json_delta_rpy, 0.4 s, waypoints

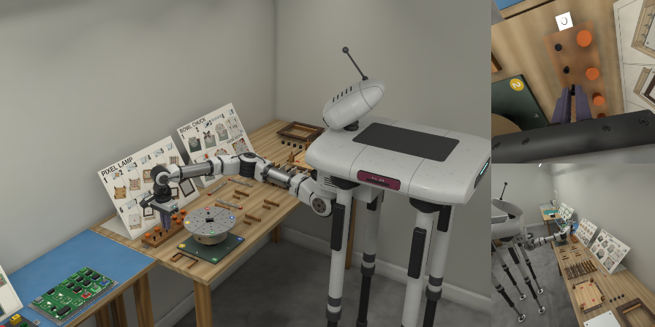R 795 286 910, -1 -1 -100, 100 -7 0, 9. Base. Camera -488 1559 2063, 51 -73 -45, -82 -57 -2

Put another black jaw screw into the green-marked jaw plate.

{"arm": {"position": {"x": -26.2, "y": -1.7, "z": 115.3}, "rotation": {"roll": 0.3, "pitch": 0.0, "yaw": 21.0}, "grip": 0.00}}
